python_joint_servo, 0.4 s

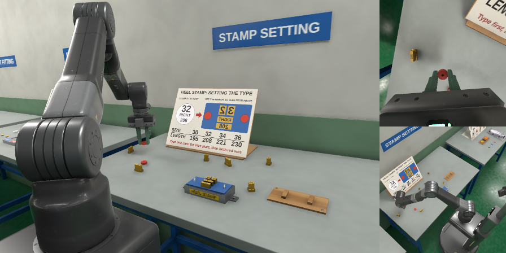R joints -37 57 66 0 57 9, 587 320 66, 1 0 -100, 47 -88 0, 24. Torso joints 518. Base. Camera -179 -455 392, 80 55 -24, 55 -83 -5
arm.servo_j([-0.652, 0.989, 1.147, -0.003, 0.999, 0.160])
arm.gripper.move(0.024)
torso.move(0.518)
base.move(0.000, 0.000, 0.000)

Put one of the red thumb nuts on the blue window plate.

arm.servo_j([-0.567, 0.819, 1.389, 0.000, 0.934, -0.364])
arm.gripper.move(0.000)
